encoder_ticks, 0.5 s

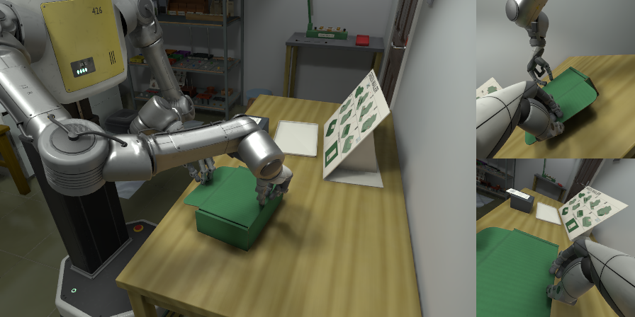R joints 61 30 -66 81 88 -55 -21, 647 8 851, -18 1 -98, 24 97 -3, 21, tips 16 32 134, 26 69 135, 7 69 135, -11 44 71. L joints 10 17 -66 123 -30 -91 64, 434 17 842, 21 0 -98, -98 4 -21, 8, tips 17 -39 134, 26 -64 136, 7 -63 136, -11 -44 72. Torso joints 768. Base. Camera 875 -633 1403, -37 76 -54, 90 44 0
2739,2385,1297,2966,3055,1426,1814,21,16,32,134,26,69,135,7,69,135,-11,44,71,2162,2238,1296,3442,1707,1015,2772,8,17,-39,134,26,-64,136,7,-63,136,-11,-44,72,768,0,0,2048

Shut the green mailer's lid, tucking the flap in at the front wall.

2736,2383,1293,2961,3049,1430,1813,22,15,32,134,25,70,136,7,70,135,-11,44,71,2132,2270,1262,3340,1594,1149,2882,8,17,-39,134,26,-63,135,7,-63,136,-11,-43,71,767,0,0,2048
